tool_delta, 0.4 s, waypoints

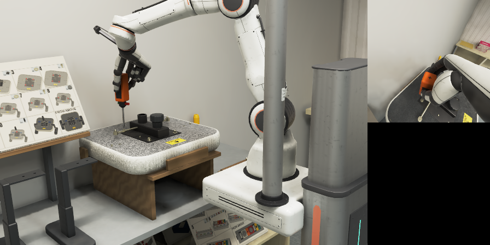R -249 308 1648, -36 91 20, 48 0 88, 35, tips 22 37 177, 34 93 178, 9 94 178, -14 61 79, -31 60 72. Base. Camera 748, -1 27 96, 100 3 0

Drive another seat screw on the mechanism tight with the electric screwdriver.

R499499503500500500485t503541485i497480494m499483493r500500500l501500500 B500500500
